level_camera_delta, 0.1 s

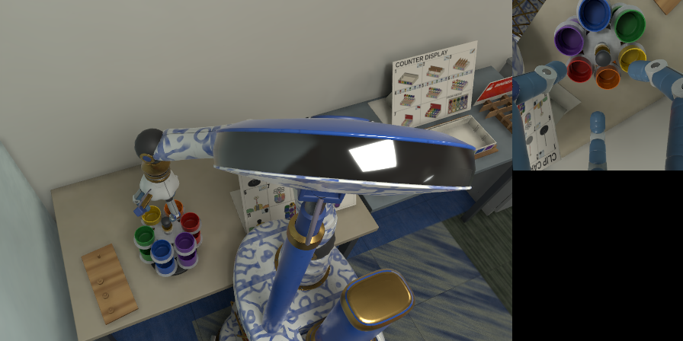R -173 963 554, -2 100 0, -63 -1 78, 68, tips 0 -42 146, 37 21 147, -36 21 146. Base. Camera 1298, 6 82 57, 100 -7 0

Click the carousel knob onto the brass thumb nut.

R508487480500500499502t500499500i501501500m500501500 B500500500
